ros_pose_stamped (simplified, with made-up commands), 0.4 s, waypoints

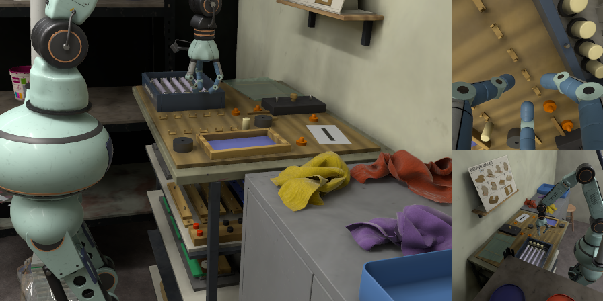R 392 95 100, -1 2 -100, 88 48 0, 36, tips 0 -26 146, 23 13 147, -23 13 147. Base. Camera -3 -1356 495, 29 88 -37, 95 -30 3
pose: {position: {x: 0.3923, y: 0.0950, z: 0.1001}, orientation: {x: -0.510, y: -0.860, z: -0.005, w: 0.010}}
gripper: {position: 0.0362}
thumb: {thumb_x: 0.0000, thumb_y: -0.0258, thumb_z: 0.1462}
index: {index_x: 0.0228, index_y: 0.0130, index_z: 0.1468}
middle: {middle_x: -0.0229, middle_y: 0.0129, middle_z: 0.1469}
base: {forward: 0.0000, left: 0.0000, turn_left: 0.000}

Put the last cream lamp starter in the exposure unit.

pose: {position: {x: 0.4704, y: -0.0517, z: 0.0878}, orientation: {x: -0.523, y: -0.852, z: -0.001, w: 0.001}}
gripper: {position: 0.0359}
thumb: {thumb_x: 0.0000, thumb_y: -0.0257, thumb_z: 0.1462}
index: {index_x: 0.0227, index_y: 0.0129, index_z: 0.1463}
middle: {middle_x: -0.0230, middle_y: 0.0131, middle_z: 0.1469}
